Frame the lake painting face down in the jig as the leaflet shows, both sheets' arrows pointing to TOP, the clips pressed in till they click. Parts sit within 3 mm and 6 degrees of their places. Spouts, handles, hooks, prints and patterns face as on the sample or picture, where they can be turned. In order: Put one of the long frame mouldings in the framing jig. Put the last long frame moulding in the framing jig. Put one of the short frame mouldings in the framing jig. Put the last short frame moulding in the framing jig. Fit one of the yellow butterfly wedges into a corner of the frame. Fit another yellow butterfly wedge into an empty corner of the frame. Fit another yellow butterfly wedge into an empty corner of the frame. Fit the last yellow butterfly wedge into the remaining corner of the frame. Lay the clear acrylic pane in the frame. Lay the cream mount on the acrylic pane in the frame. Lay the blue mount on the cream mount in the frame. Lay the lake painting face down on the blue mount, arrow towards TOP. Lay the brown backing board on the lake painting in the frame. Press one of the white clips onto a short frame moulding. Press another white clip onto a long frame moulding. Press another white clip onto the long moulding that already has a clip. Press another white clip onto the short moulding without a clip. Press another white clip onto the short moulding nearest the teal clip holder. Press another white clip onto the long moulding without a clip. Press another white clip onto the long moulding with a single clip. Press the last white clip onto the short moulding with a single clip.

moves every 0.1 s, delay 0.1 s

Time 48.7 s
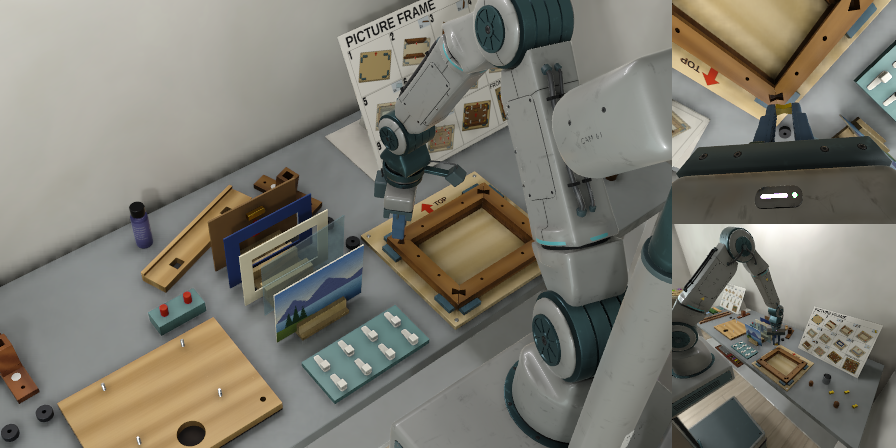C547 R528793520500600500484500401020e556659483

R501505503
hold
hold
hold
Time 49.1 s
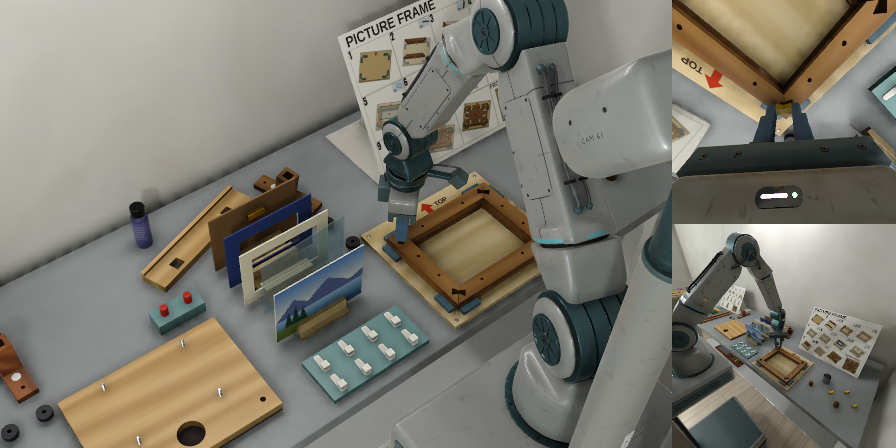C547 R529795522500600501486501401020e556660484

R500504499
R499508499
R499509499
R499506500
R500504500
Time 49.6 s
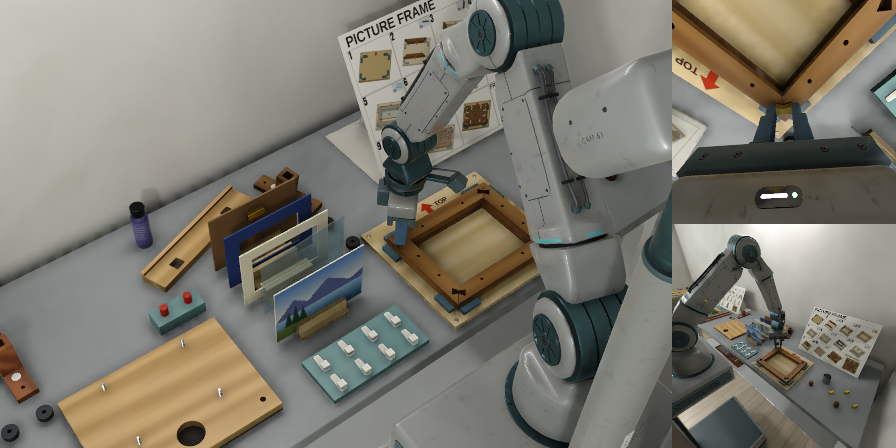C547 R529797521500600501486501401020e555662485

R500504500
hold
hold
hold
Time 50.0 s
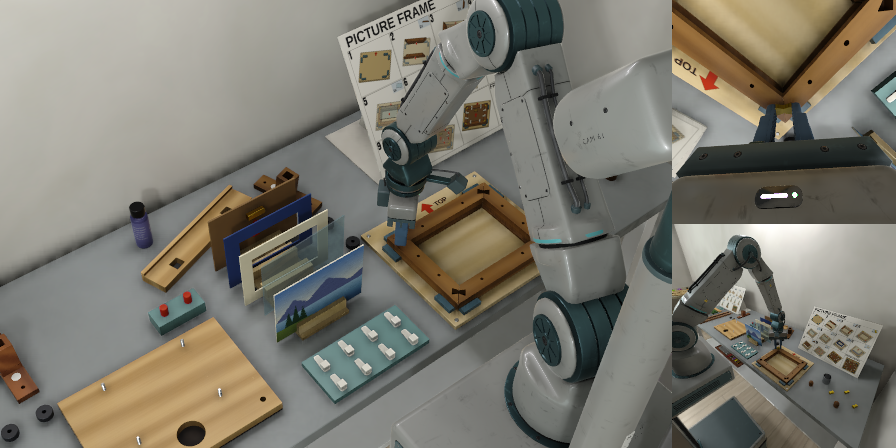C547 R529798521500600501486501401020e555662485

R500502500
R500504500
hold
hold
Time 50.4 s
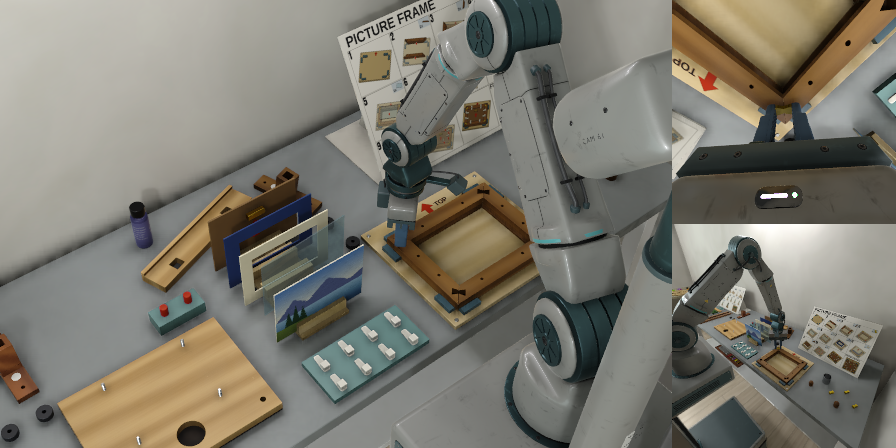C547 R529799521500600501486501401020e555663485

hold
R500501500500500501510
R500501500500500501508
hold
hold
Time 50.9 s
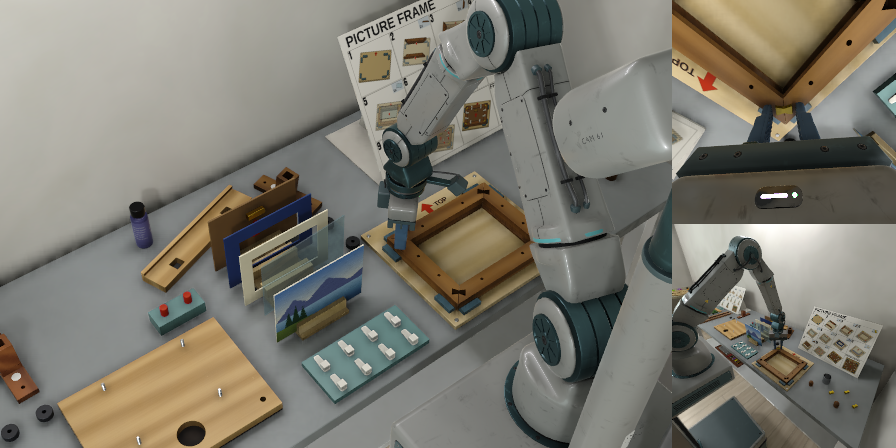C547 R529799521499600501486501401028e555663486

hold
R500496500500500499500
R501492500
R500492500
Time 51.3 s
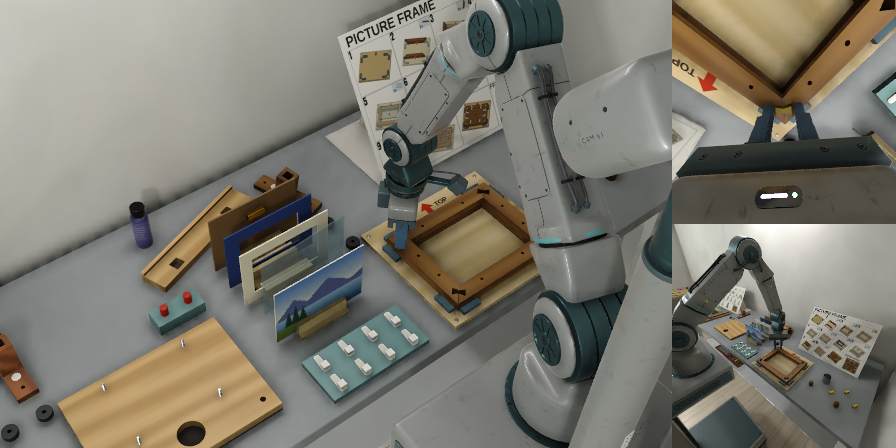C547 R529797521500600501486501401028e555662485

hold
hold
hold
hold
R500500500500500500472
